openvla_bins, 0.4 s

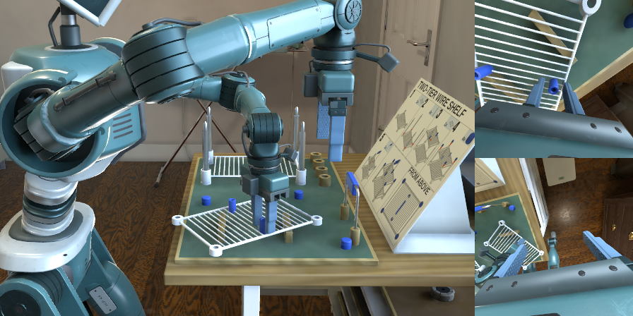R 148 -26 908, 0 95 32, 1 32 -95, 110. L 56 138 1180, 1 95 33, 54 27 -80, 36. Base. Camera 573, 0 -95 -32

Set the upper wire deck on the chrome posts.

128 128 128 128 128 128 255 128 128 128 128 128 128 0 128 128 128
